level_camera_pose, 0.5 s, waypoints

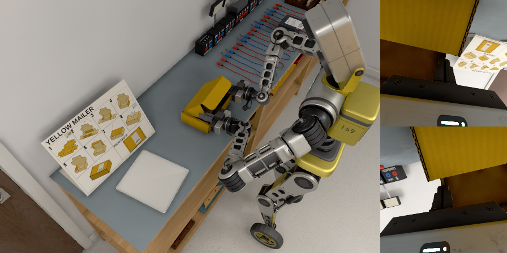R 158 1075 1048, -86 13 50, -50 0 -86, 2. L 52 1078 868, -85 13 50, -51 0 -86, 2. Base. Camera 1184, 0 80 60, 100 0 0
R539769512414513550450500414002 L513769467415513550449500414002 B500500500

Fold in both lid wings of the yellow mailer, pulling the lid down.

R539769512414514550450499413000 L513769467415514550449499414017
